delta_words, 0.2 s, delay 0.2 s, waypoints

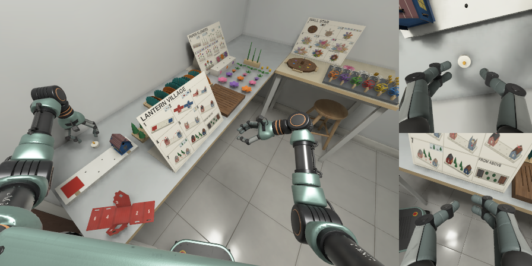R 191 546 448, -73 62 30, 28 -13 95, 22, tips 0 -20 145, 12 19 147, -12 19 146. L -538 575 457, 1 100 0, -78 1 -63, 52, tips 0 36 145, 12 -34 147, -12 -34 147. Base. Camera 657, 0 77 64, 100 0 0

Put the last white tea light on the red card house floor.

R left 1 up 1 near 1 tipaway 0 close 1t500500500i500499500m500500500 L down 6 tipaway 0 open 1t500500500i500500501m500499500 B500500500
